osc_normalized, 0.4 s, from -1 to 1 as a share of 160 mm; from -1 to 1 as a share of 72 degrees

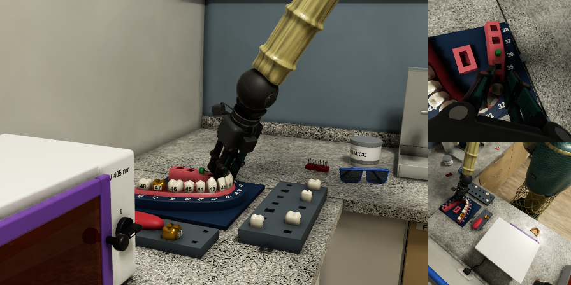R 834 -215 70, 49 -12 -86, -23 -97 0, 29. Base. Camera 117 578 380, 67 -71 -23, -72 -69 2

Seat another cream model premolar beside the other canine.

[0.002, 0.000, 0.065, 0.000, 0.000, 0.000, 0.49, 0.000, 0.000, 0.000]
